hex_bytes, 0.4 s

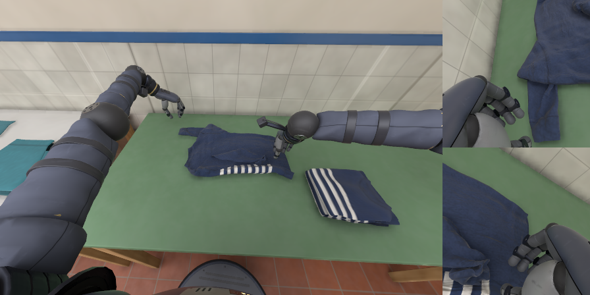R 220 437 397, -5 100 -8, 32 9 94, 24, tips 15 27 125, 21 66 125, 4 66 125, -13 67 122, -28 69 109. L -225 409 619, 1 100 0, -94 1 -33, 24, tips 15 -27 124, 21 -66 125, 4 -66 125, -13 -67 122, -27 -69 109. Head 7 46. Camera 521, 0 72 70, 100 0 0

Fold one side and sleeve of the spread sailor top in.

8447FC84F848839B89C07800800800800800800800800800800800800800800800800800800800800800C0A800800800800800800800800800800800800800800800800800
